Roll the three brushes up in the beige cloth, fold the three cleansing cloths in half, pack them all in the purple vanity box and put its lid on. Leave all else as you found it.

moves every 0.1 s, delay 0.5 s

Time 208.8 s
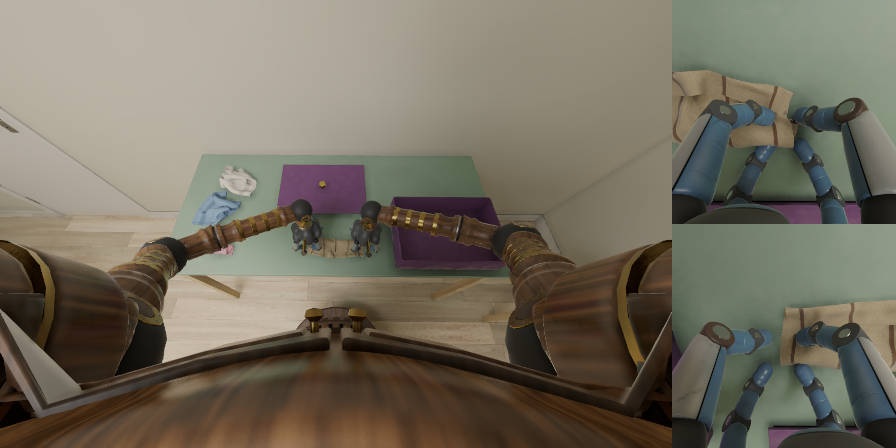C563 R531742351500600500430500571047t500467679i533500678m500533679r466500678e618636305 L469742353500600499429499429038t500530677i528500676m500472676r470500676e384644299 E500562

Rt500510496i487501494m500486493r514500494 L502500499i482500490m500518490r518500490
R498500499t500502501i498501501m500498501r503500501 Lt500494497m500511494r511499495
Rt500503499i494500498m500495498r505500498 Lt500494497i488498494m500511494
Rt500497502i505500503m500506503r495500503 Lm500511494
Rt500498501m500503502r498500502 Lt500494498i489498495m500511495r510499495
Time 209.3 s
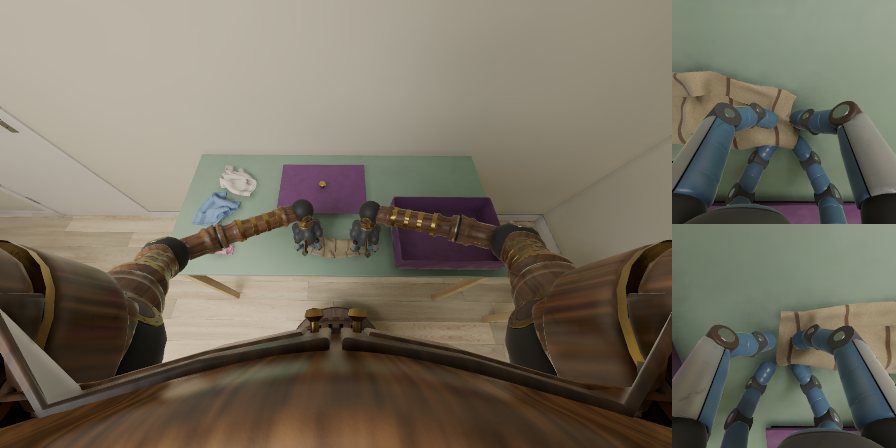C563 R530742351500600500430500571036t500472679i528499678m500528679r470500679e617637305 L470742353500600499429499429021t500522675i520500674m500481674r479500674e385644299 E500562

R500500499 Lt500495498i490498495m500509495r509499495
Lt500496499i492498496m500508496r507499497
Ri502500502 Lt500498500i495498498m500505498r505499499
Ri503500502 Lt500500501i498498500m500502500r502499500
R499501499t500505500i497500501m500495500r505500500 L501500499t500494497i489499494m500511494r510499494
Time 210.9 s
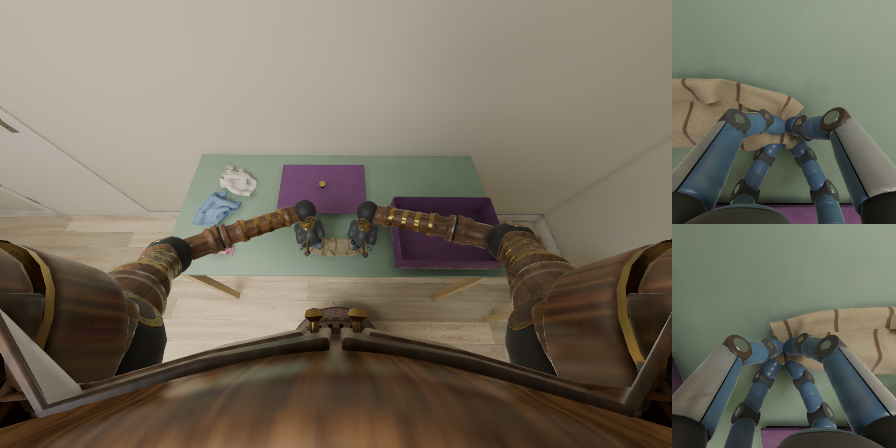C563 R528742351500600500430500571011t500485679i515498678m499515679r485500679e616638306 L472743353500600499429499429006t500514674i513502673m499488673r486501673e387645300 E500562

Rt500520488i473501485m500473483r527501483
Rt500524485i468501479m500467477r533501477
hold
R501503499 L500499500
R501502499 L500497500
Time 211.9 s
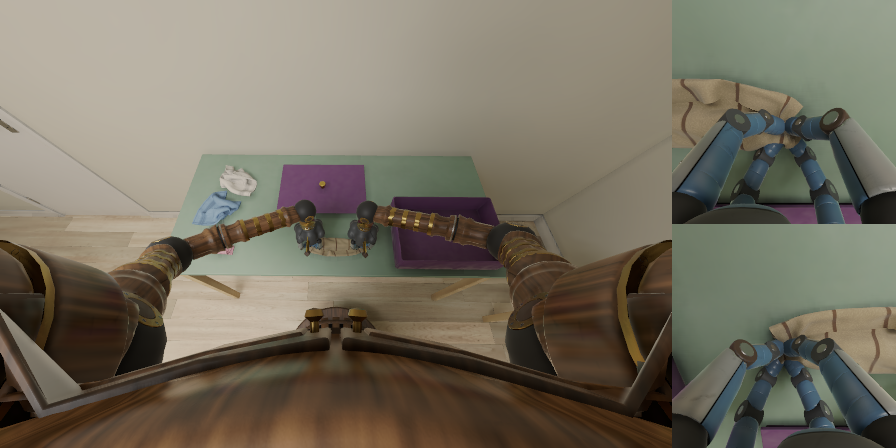C563 R528742351500600500430500571005t500488680i512499679m499513680r487500680e616637306 L472743353500600499429499429006t500514675i513501673m500488673r487501673e387645300 E500562

R500492500 L500492499
R500492500 L500492499
R501492500 L499493500
R501493500 L499494500
R500495499 L499494499
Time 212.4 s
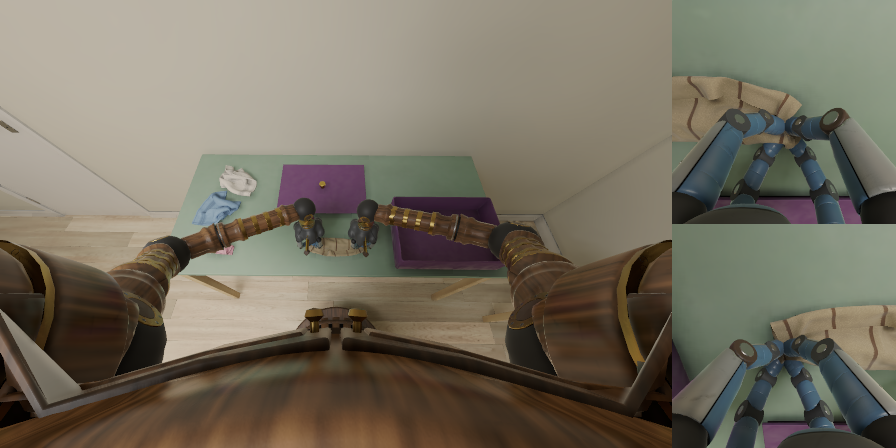C563 R529740351500600500430500571005t500488680i512499679m499513680r487500680e616637306 L471739352500600500429500429006t500514675i513501673m500488673r487501673e386644300 E500562

R500496499 L500495499
hold
hold
hold
hold
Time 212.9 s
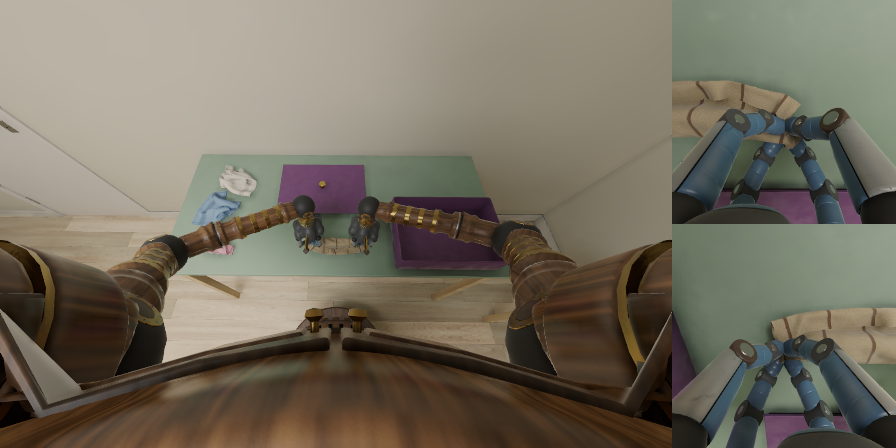C563 R529736351500600500430500571005t500488680i512499679m499513680r487500680e618635306 L471736353500600499429500429006t500514675i513501673m500488673r487501673e385643300 E500562

hold
hold
hold
R500499499
hold
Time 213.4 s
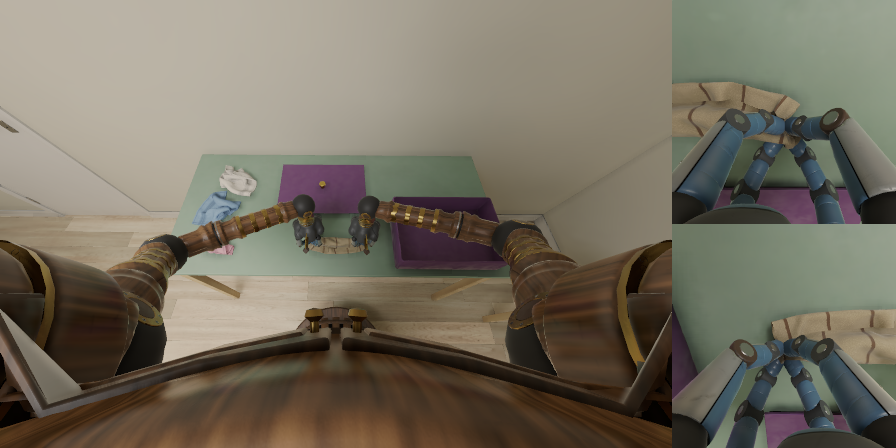C563 R529735351500600500430500571005t500488680i512499679m499513680r487500680e618635306 L471735353500600499429499429006t500514675i513501673m500488673r487501673e384643300 E500562

hold
hold
hold
hold
hold
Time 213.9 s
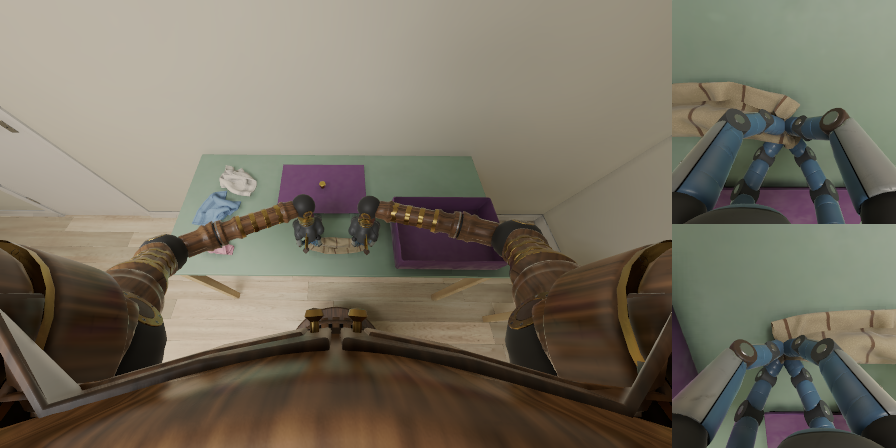C563 R529735351500600500430500571005t500488680i512499679m499513680r487500680e618635306 L471735353500600499429499429006t500514675i513501673m500488673r487501673e384643300 E500562

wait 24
R500497500502500500500 L499497500502500500500
R500494502504500500500 L499494502504500500500
R500491504506500500500 L500491504506500500500
R500490506507500500500 L500489505507500500500
R500489507508500500500e505495502 L500489507508500500500
R501489508508500500500 L500489508508500500500e495495502
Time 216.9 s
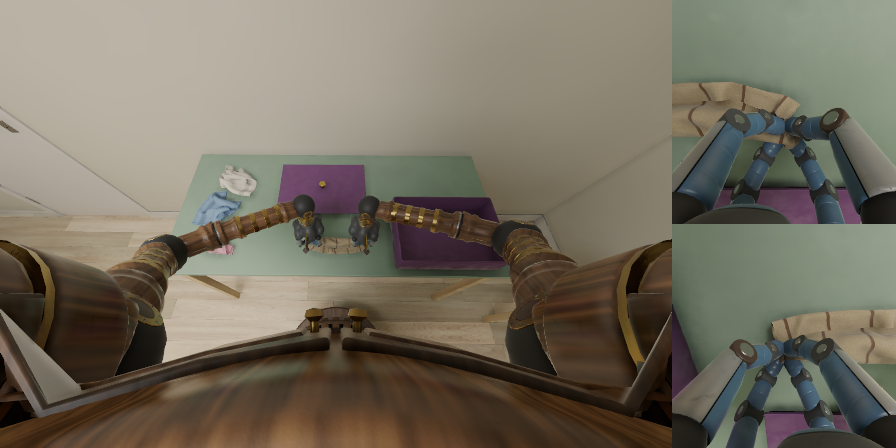C563 R529735351500600500430500571005t500488680i512499679m499513680r487500680e618635306 L471735353500600500429500429006t500514675i513501673m499488673r487501673e384643300 E500562

R501490509508500500500 L499490509508500500500
R501492509508500500500 L499492509508500500500
R500495509508500500500 L499495509508500500500
R500496509509500500500 L500496509509500500500
R500497510509500500500 L500497511509500500500
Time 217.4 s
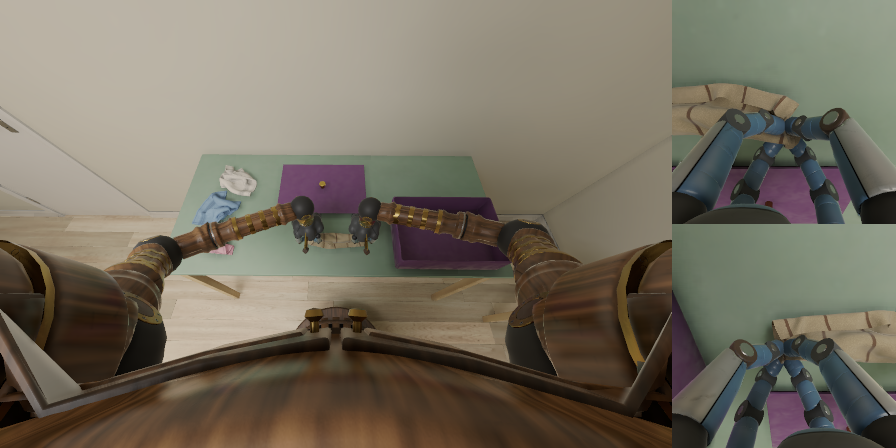C563 R529730355500599512430491571005t500488680i512499679m499513680r487500680e620633306 L471730357500599512429508430006t500514675i513501673m499488673r487501673e382642299 E500562

R500497512509500500500 L500498512509500500500
R500498513510500500500 L500498513510500500500
R500498513510500500500 L500498513510500500500
R500498513510500500500 L500498514510500500500
R500498514511500500500 L500498514511500500500
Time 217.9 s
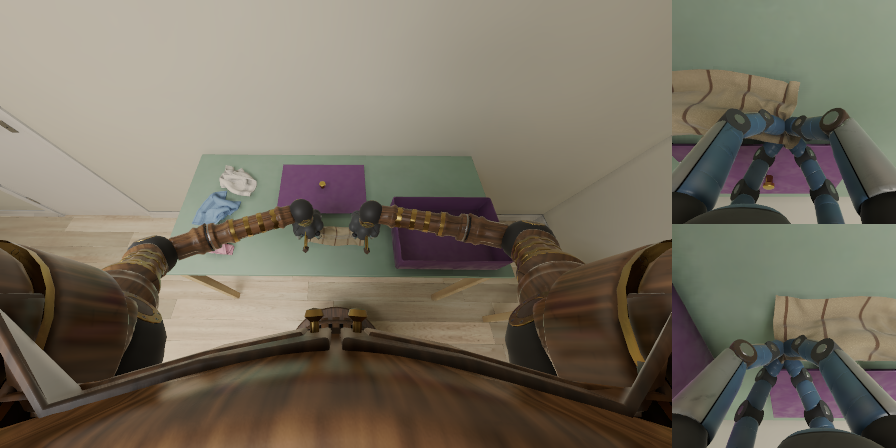C563 R529727361500596527430481568005t500488680i512499679m499513680r487500680e622633305 L471727363500596527429519432006t500513675i513501673m499488673r487501673e379641298 E500562

R500498514511500500500 L500498514511500500500
R500498514510500500500 L500498513510500500500
R500499513510500500500 L500499513509500500500
R501499512510500500500 L500499512509500500500
R500499511509500500500 L500499511510500500500
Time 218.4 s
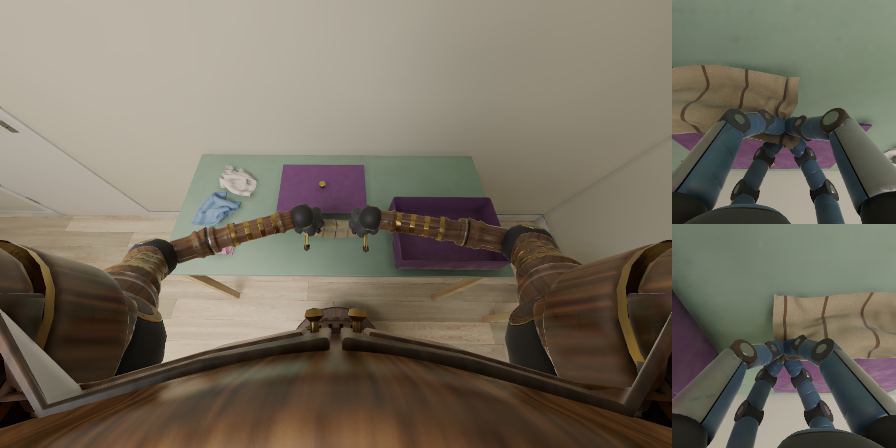C563 R529726370501590544430469564005t500488680i512499679m499513680r487500680e622634303 L471726372500590544429531437006t500513675i513501673m500488673r487501673e379642297 E500562

R500499510508500500500e497503500 L500499510509500500500
R500499508508500500500 L500499508508500499500
R501499507508500500500 L500499506507500500500
R500499504507500500500 L500499504507500500500
R499499501505500500500 L500499502506500500500
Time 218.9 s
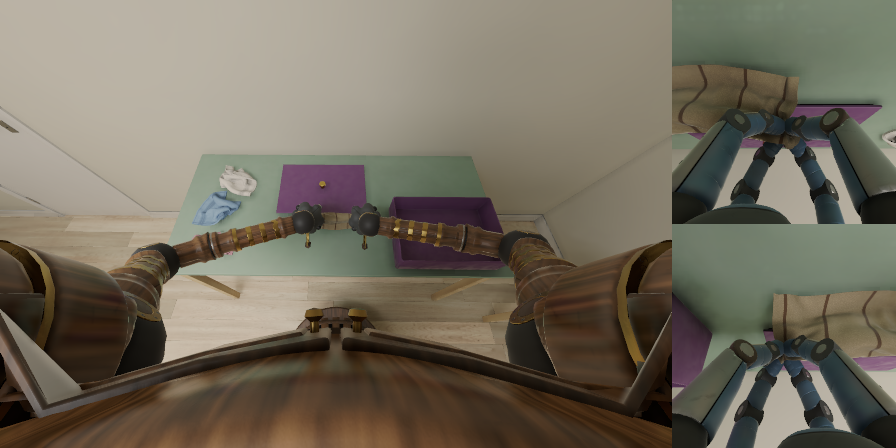C563 R529725378501581559430458558005t500488680i512499679m499513680r487500680e621637300 L471725380499581559429541443006t500513675i513501673m500488673r487501673e380644294 E500562

R500499500503500500500
hold
R500500499
hold
hold
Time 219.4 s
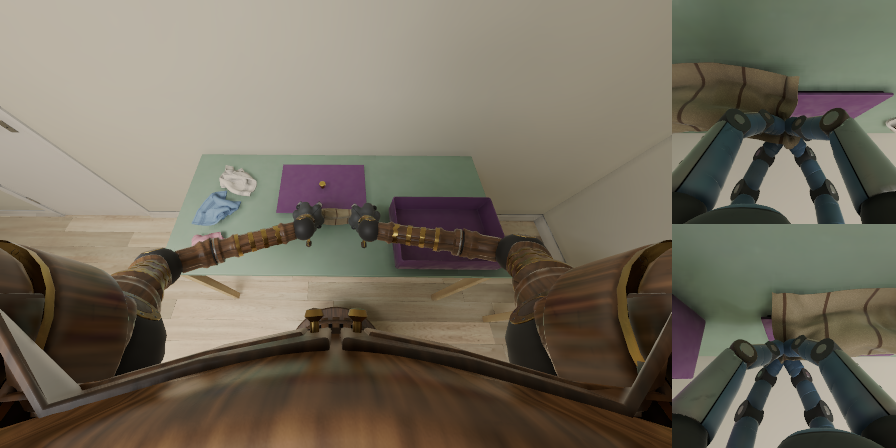C563 R529725383501572569430451552005t500488680i512499679m499513680r487500680e620639298 L471725384500572569429549449006t500513674i513501673m500488673r487501673e381646292 E500562

hold
hold
hold
R500497501496500500500 L500497501497500500500
R501495503492500500500 L500495502492500500500
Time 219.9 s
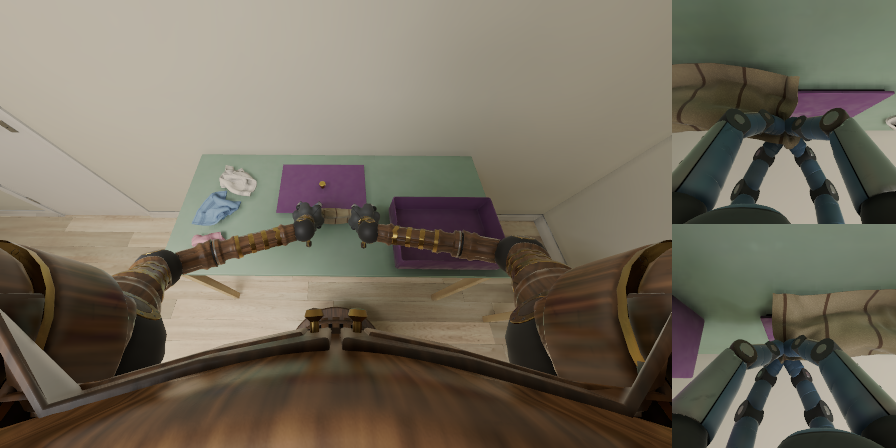C563 R529725383501571570430450551005t500488680i512499679m499513680r487500680e620640298 L471725385500571570429549449006t500513674i513501673m500488673r487501673e381647291 E500562

R501492504489500500500 L499492505489500500500e500486521
R500490505487500500500 L499490506487500500500
R499488506485500500500 L500489506485500500500
R500489506485500500500 L501489505484500500500
R500490505485499500500 L500490505485500500500
R500493503485500500500e494483523 L500493503486500500500
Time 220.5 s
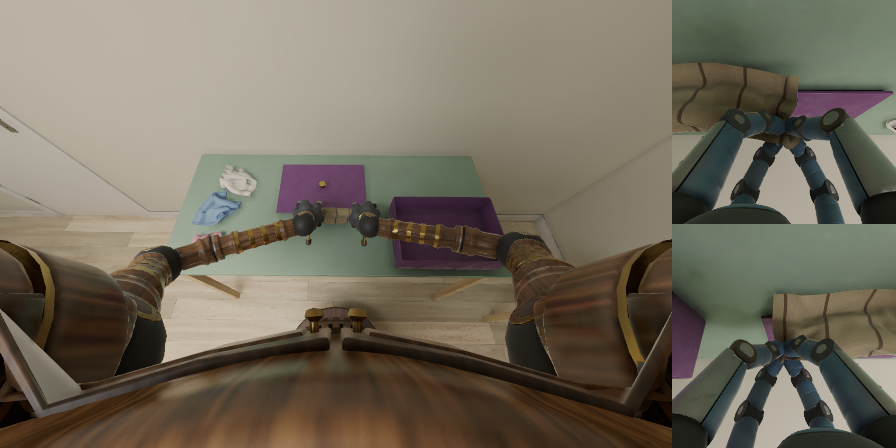C563 R530724384501576565430455555005t500488680i512499679m499513680r487500680e620638300 L471724385500576564429545446006t500513674i513501673m500488673r487501673e381645293 E500562

R500497502487500500500e492486520 L500497502487500500500
R499501501488500500500 L500501501488500499500
R500504500489500500500 L500505500488500499500
R500507499489500500500 L499507499489500500500
R500508499489500500500 L500507499490500500500
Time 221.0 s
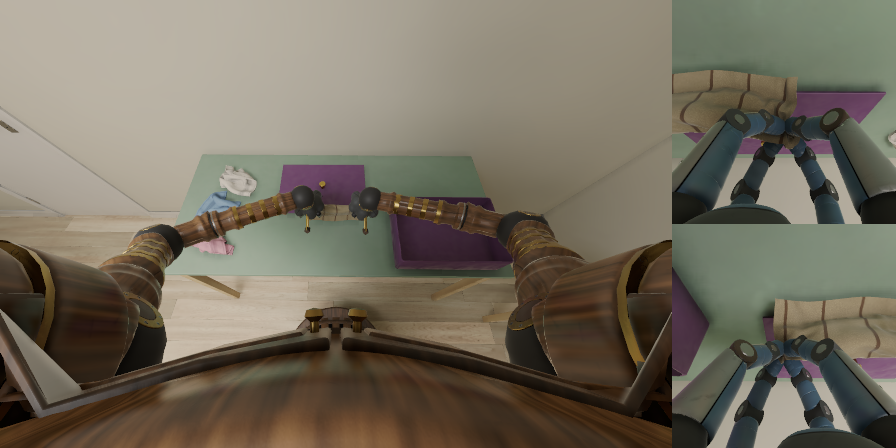C563 R529720386501591542430471565005t500489680i512499679m499513680r487500680e619630310 L471720387499591542429529436006t500513675i513501673m500488673r487501673e383638305 E500562

R500507499490500501500 L500507499490500500500
R500506497492500501500 L500506497492500500500
R501506496494500500500 L500506496494500500500
R501506494495500500500 L500506494495500500500e506498506
R500506492496500500500 L499506492496500500500
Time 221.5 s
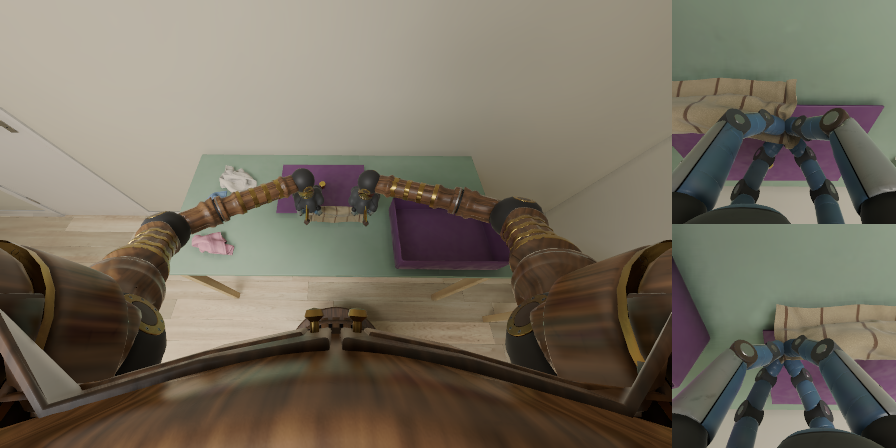C563 R529722386501598521430486570004t500489680i512499679m499513680r487500680e615626318 L471723387500598520429514431006t500513675i513501673m499488673r487501673e387634313 E500562

R500507491496500500500 L499506491496500500500
R500507491496500500500 L500507490495500500500
R500506490495500500500 L500506491496500500500
R500506490495500500500e494500504 L500506490496500500500
R500506490496500500500 L500506490496500500500
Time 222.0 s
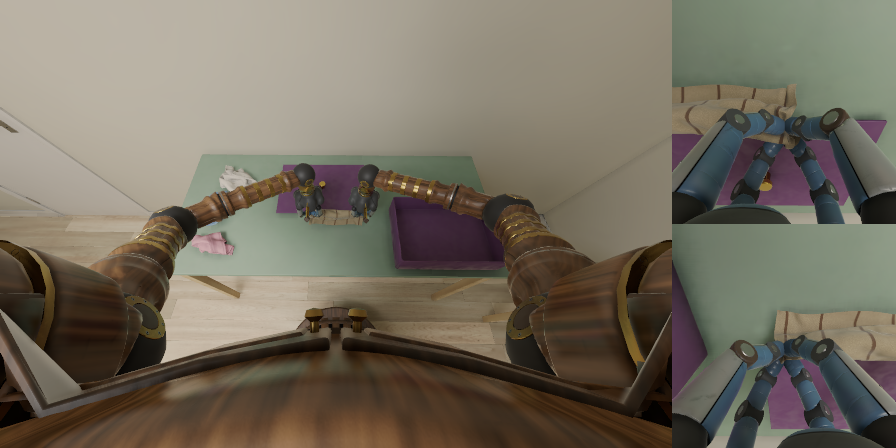C563 R529726383500600508430495571004t500490679i512499679m499513680r487500680e611626320 L471726385500600507429505429006t500513675i513501673m499488673r487501673e391633316 E500562

R500505490496500500500 L500506490495500500500
R500506490495500500500 L500506490495500500500
R500506491495500500500 L500506491495500500500
R500507491495500500500 L500506491495500500500
R500507490495499500500 L500506491495500500500
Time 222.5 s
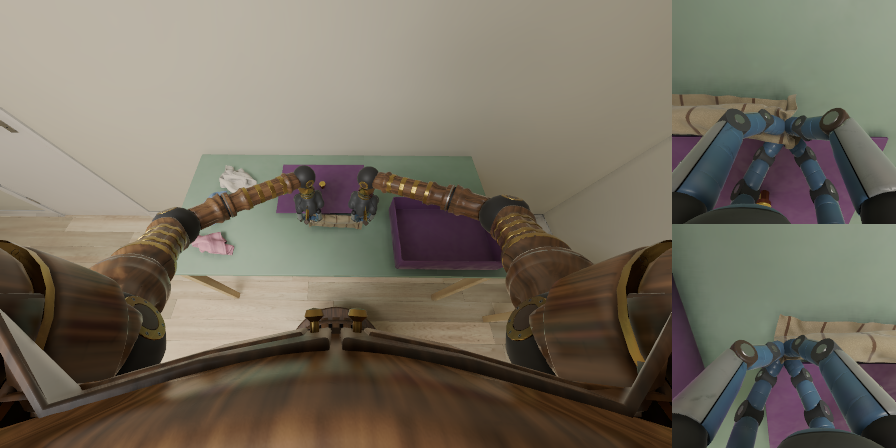C563 R529730379500600499430501571004t500490679i512499679m499513680r487500680e609627320 L471730380500600499429499429006t500513675i513501673m499488673r487501673e393635316 E500562

R500507490495500500500 L500507490495500500500
R500506491495500500500 L499506490495500500500
R500505492495500500500 L500505492495500500500
R500504493495500500500 L500505493495500500500
R500503495496500500500 L500504495496500500500
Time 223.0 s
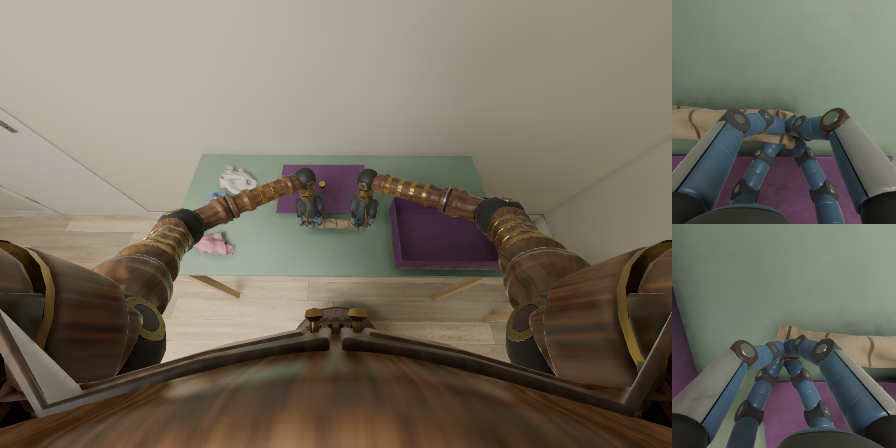C563 R529734374500600490430507571004t500490679i512499679m499513680r487500680e607629320 L471734375500599490429493430006t500513675i513501673m499488673r487501673e395636316 E500562

R500502496497500500500 L500502496497500500500
L500500497
hold
hold
hold
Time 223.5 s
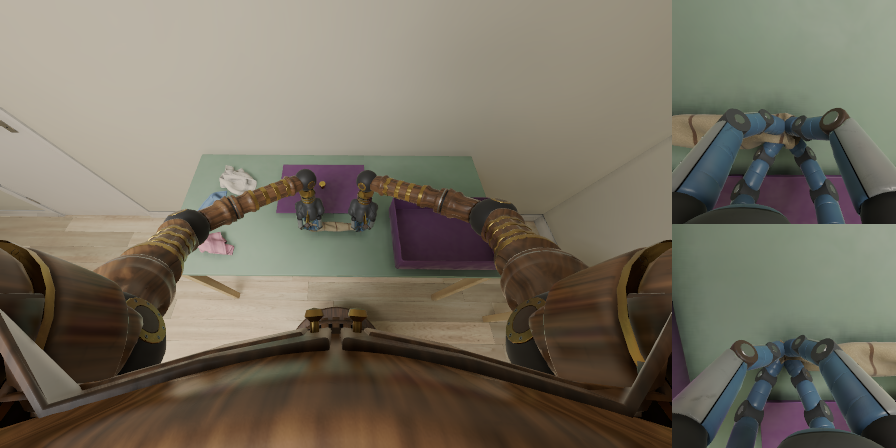C563 R529738369500598481430514570003t500490679i512499679m499513680r487500680e605631320 L471738371500598481429486431006t500513674i513501673m499488673r487501673e398637316 E500562

hold
hold
hold
hold
hold
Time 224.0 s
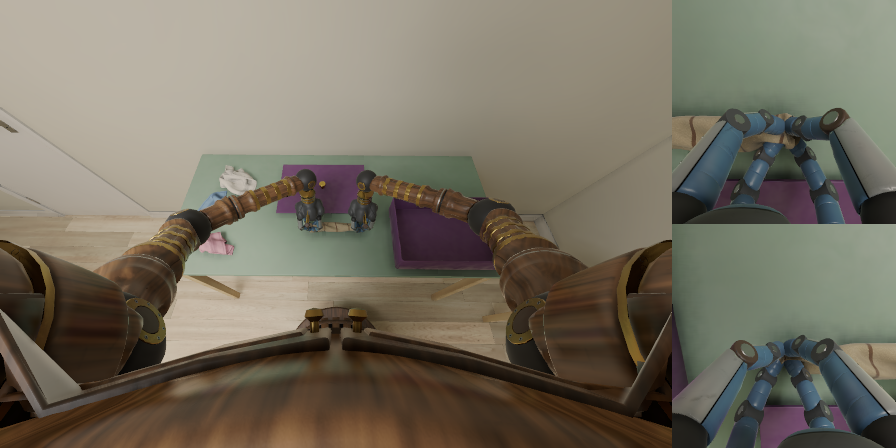C563 R529738369500598479430515570003t500490679i512499679m499513680r487500680e604631320 L471738370500598479429485431006t500513674i513501673m499488673r487501673e399638316 E500562

hold
hold
hold
hold
hold
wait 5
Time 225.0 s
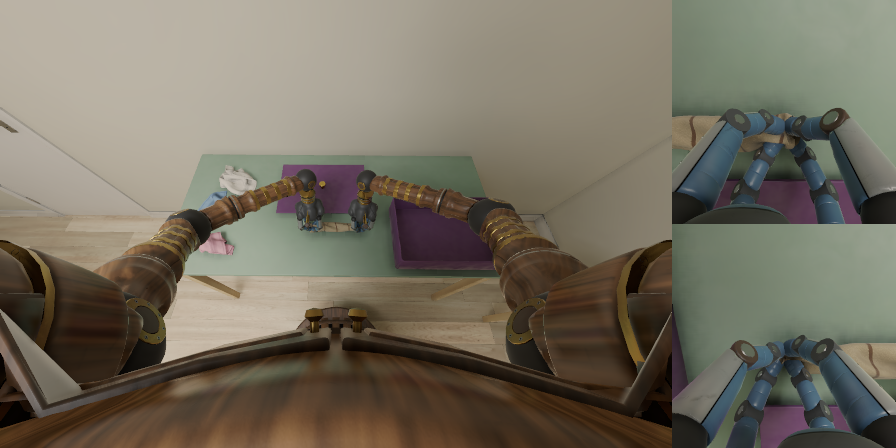C563 R529738369500598479430515570003t500491679i512499679m499513680r487500680e604631320 L471738370500598479429485431006t500513674i513501673m499488673r487501673e399638316 E500562

hold
hold
hold
hold
hold
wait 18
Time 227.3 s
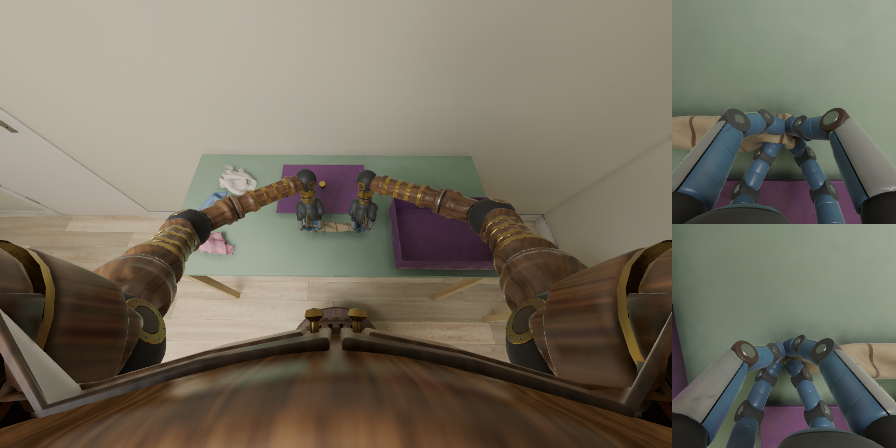C563 R529738369500598479430515570002t500492678i512498679m499513680r487500680e604631320 L471738370500598479429485431006t500513675i513501673m500488673r487501673e399638316 E500562

hold
R500500500497500500500 L500500500497500500500
R500501501494500500500 L500501501494500500500
R500502502492500500500 L500502503492500500500
R500502504491500500500 L500502504491500500500
R500502504491500500500 L500502504491500500500
R500502503491500500500 L500502503491500500500
R500502502492500500500 L499501502492500500500
R500500501494500499500 L500500501494500500500
hold
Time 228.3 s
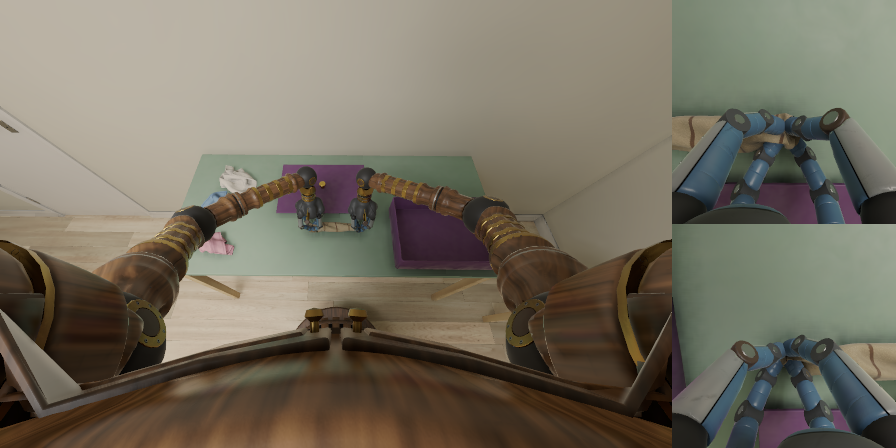C563 R529739369500596472430520568002t500492678i512498679m499513680r487500680e599631323 L471739371500596471429480432006t500513675i513501673m500488673r487501673e403637320 E500562

R500499499
R501499499500500500500
hold
R500500499
hold
